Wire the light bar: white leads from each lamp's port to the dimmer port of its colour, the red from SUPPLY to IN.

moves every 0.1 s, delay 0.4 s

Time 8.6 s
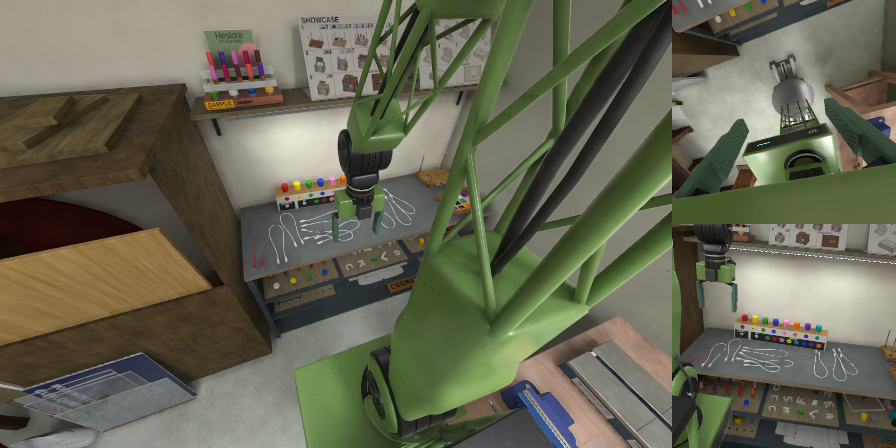C545 R510619355500600500596500527104e530466285

hold
R500501500
R500504500e500504500
R500508500e500509499
R500511500e500513499
R500515500e500515499
R500519500e500519500
R500522500e500521501
R500524500e499521504
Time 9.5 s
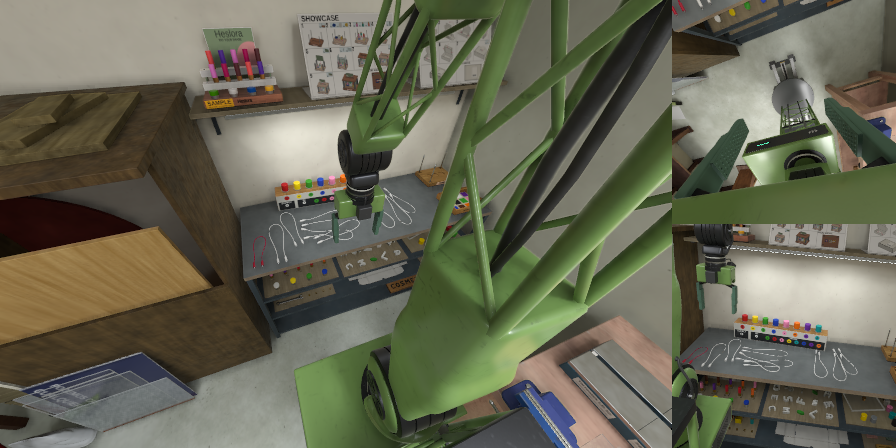C545 R510619355500600500596500527104e530466285

R500525500e499520505
R500522501e499520502
R500519500e500520499
R500519499e500520499
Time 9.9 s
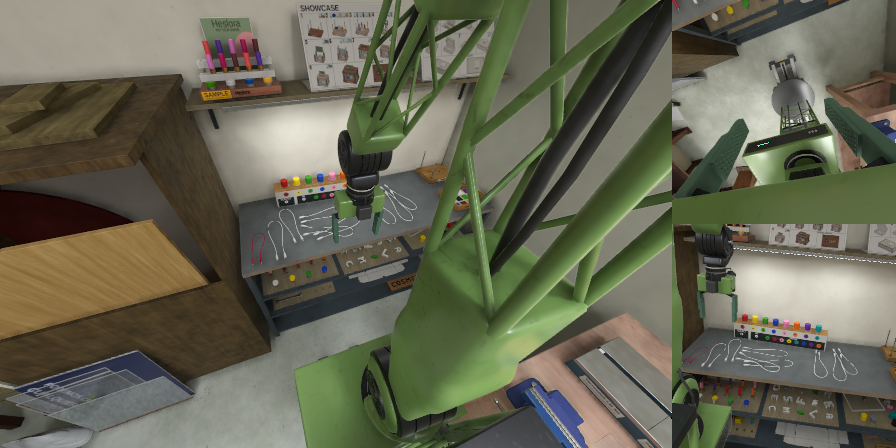C545 R510620355500600500596500527104e529467286

R500520500e500520500
R500519500e500520499
R500520500e500520500
R500520500e500520500
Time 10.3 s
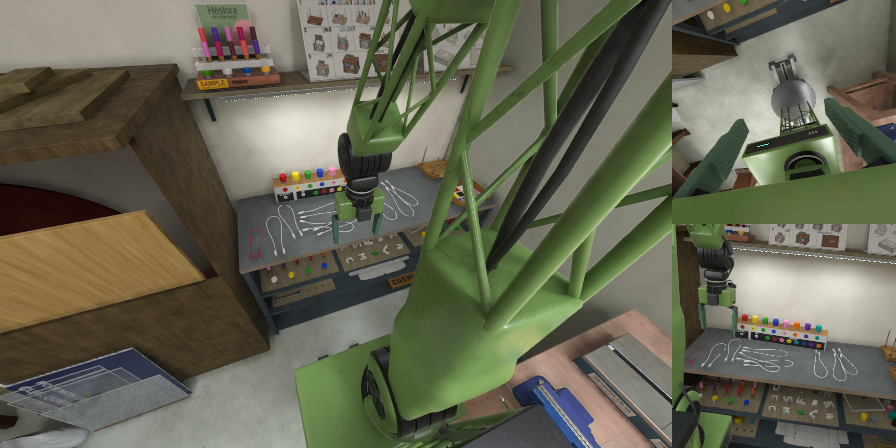C545 R510620355500600500596500527104e529467286

R500521500e500520500
R500520500e500520500
R500519500e500520499
R500518500e500520498
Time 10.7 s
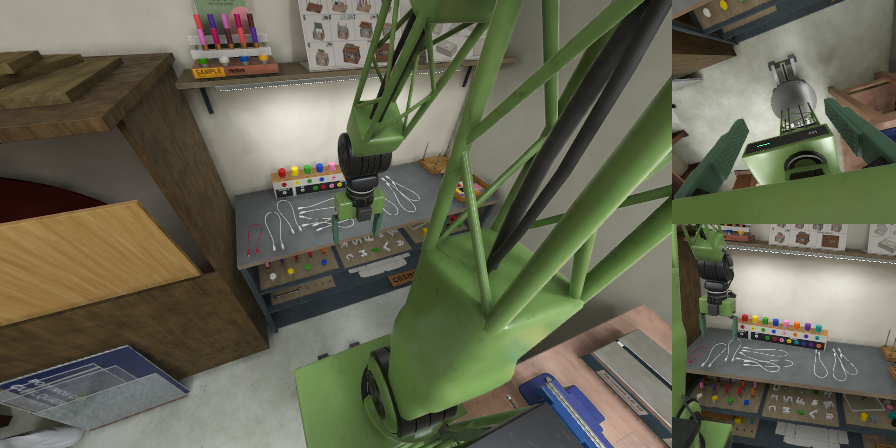C545 R509620355500600500596500527104e529466287

R500520500e500520500
R500521500e500520501
R500520500e500520499
R500520500e500520500
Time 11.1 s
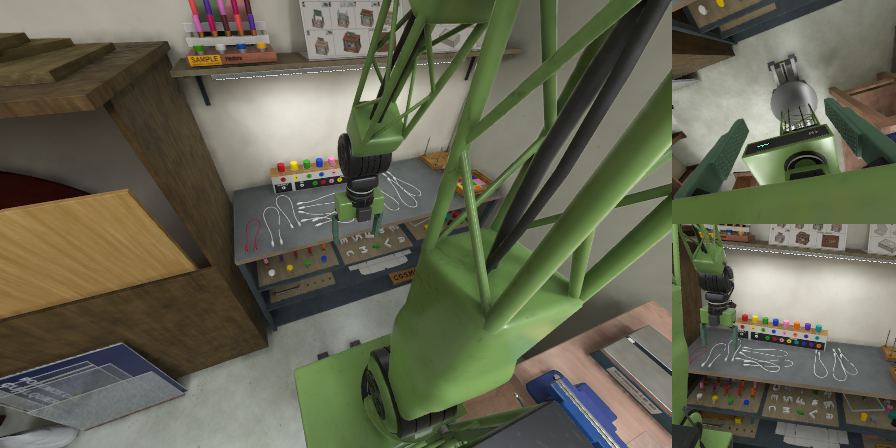C545 R510621355500600500596500527104e529466286

R500519500e500520499
R500520500e500520500
R500519500e500520499
R500519500e500520499
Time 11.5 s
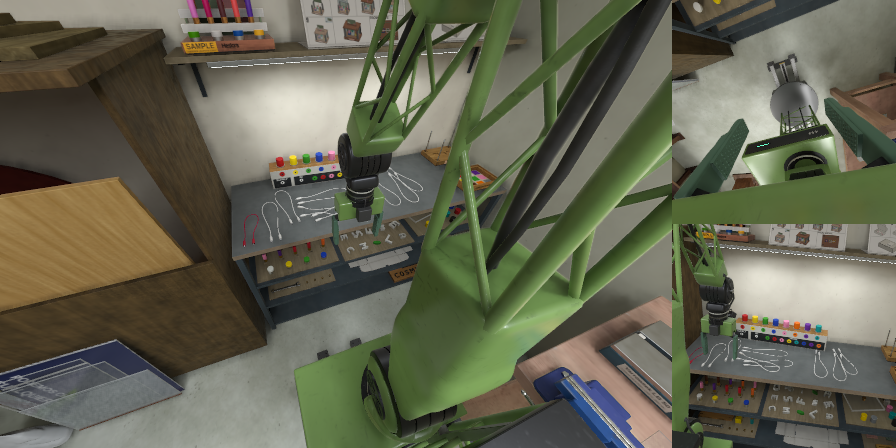C545 R510620355500600500596500527104e529467287

R500520500e500520500
R500521500e500520501
R500520500e500520500
R500519500e500520499
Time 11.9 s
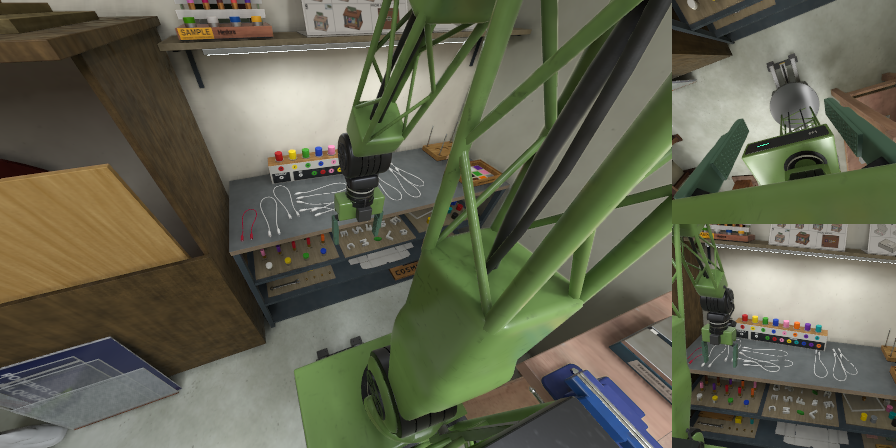C545 R510620355500600500596500527104e529467286

R500520500e500520500
R500520500e500520500
R500519500e500520499
R500518500e501520498
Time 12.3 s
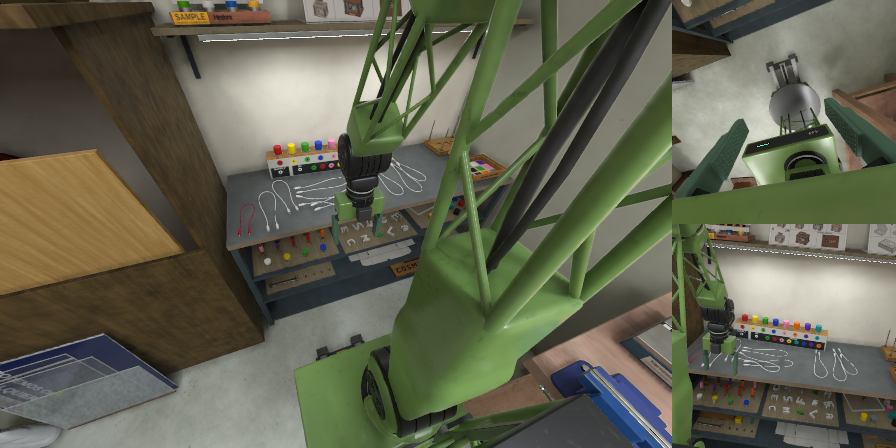C545 R510620355500600500596500527104e529467286

R500516500e501520496
R500513500e502518494
R500509500e501512496
R500505500e500505500
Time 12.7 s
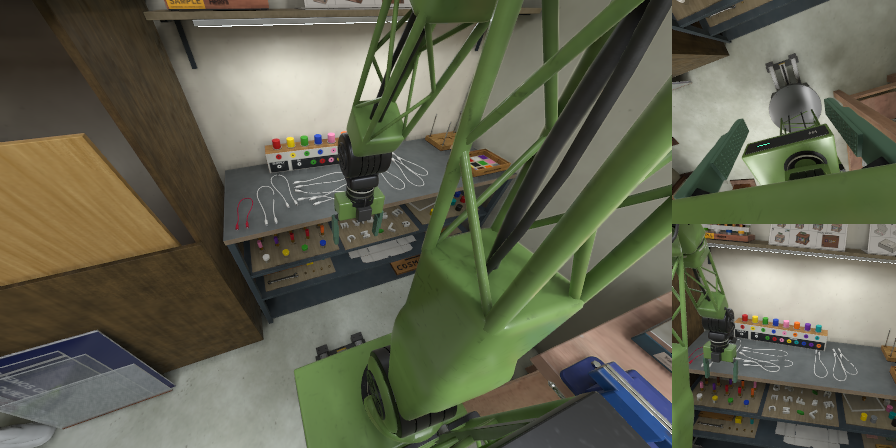C545 R510620355500600500596500527104e529467286

Re500501502
hold
hold
B503500498
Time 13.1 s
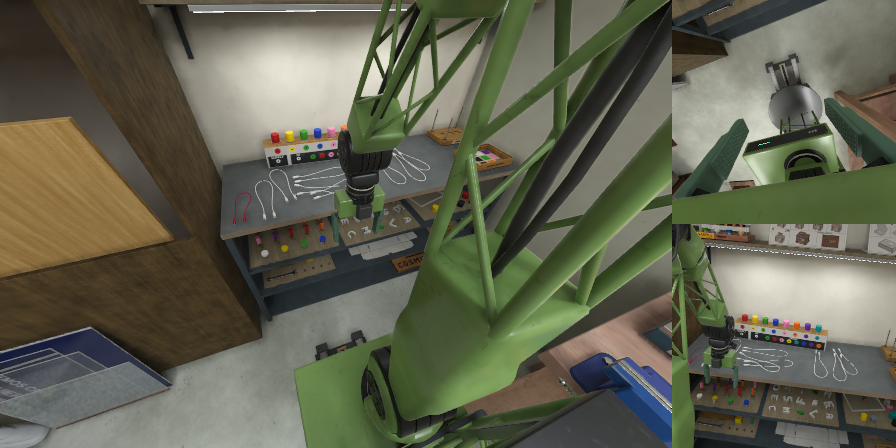C545 R510618355500600500596500527104e530466284

B512500492
B522500485
B523500484
B514500490
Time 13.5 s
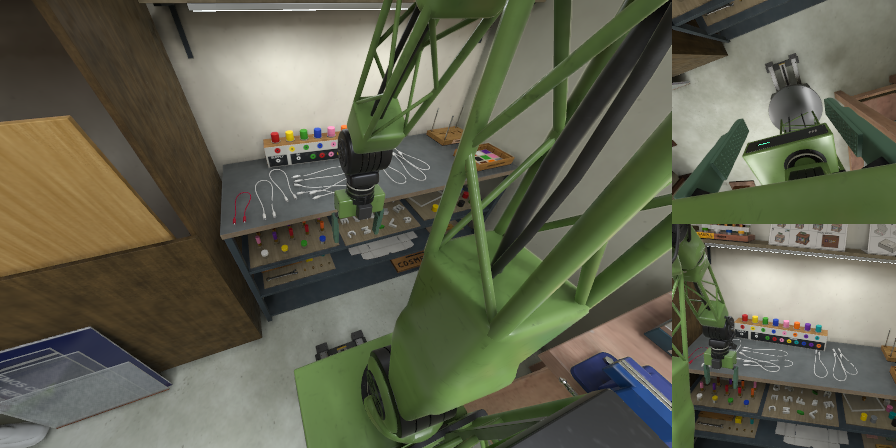C545 R510619355500600500596500527104e530466285

hold
hold
hold
hold
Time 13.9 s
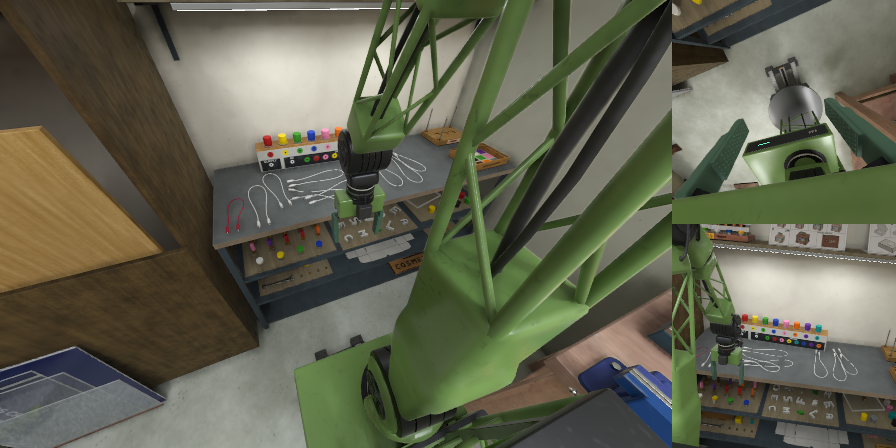C545 R510619355500600500596500527104e530466283

hold
R495498514501500500460
R489496530503499501460
R483495546505499501460
R479494555507499502460
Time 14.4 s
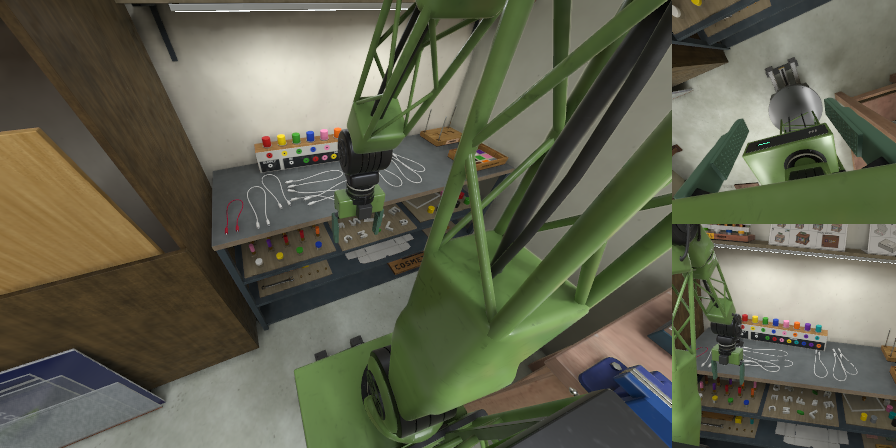C545 R510619355500600500596500527104e530466284

R476493561508499503460
R477493561509500503460
R477493562509500502473
R477492562509500502500
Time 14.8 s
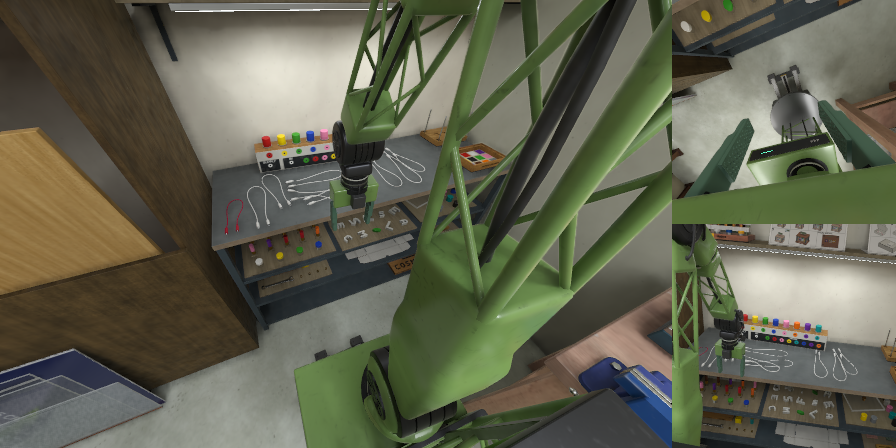C545 R504617370499600505596500528073e526467295

R477492560509500503500
R479493554508500503500
R485495541506499502500
R490497526504499501500
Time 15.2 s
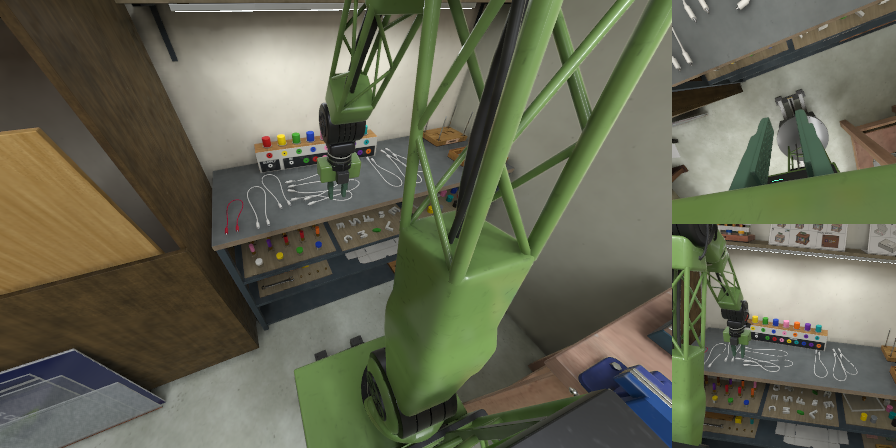C545 R495614394496599516596500529024e522469307

R495498513
R498499506
hold
R500500500
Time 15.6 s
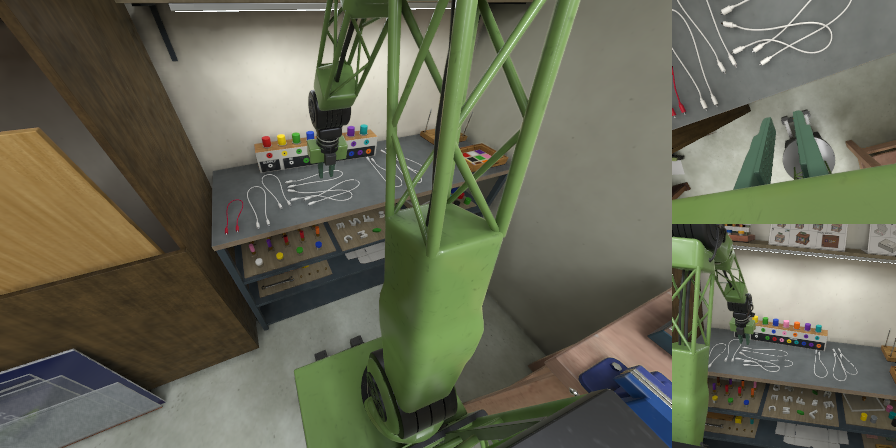C545 R485611418492596526596500529024e517473320

hold
hold
R493509506499499500500
R484519513498497499500
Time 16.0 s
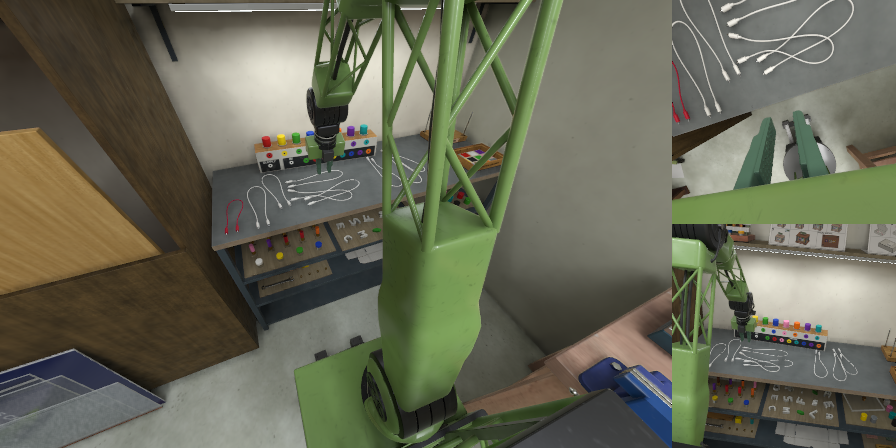C545 R484610420492596527596500529024e517473321

R478527518495487498500
R477528518494476497500
R480525517494472498500
R483519513495472500500
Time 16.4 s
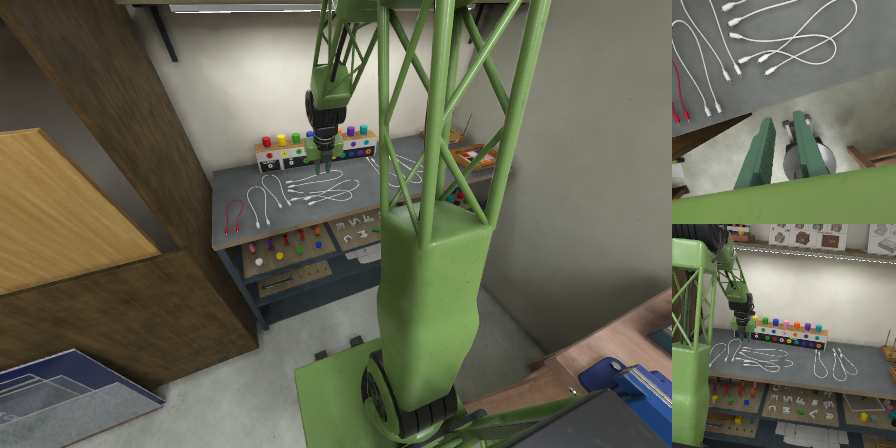C545 R481615423492596526595500531024e514475327

R486516510496473501500
R486517510497472502500
R485517511497472504500
R486516511498472506500
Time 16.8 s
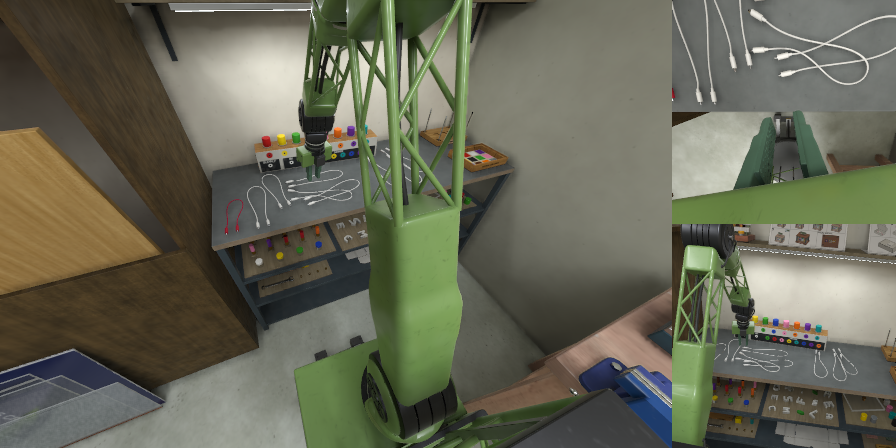C545 R472625430487598513576501566024e508482344

R485516511499472506500
R485516511500472507500
R486516511501472509500
R486517512502473511500
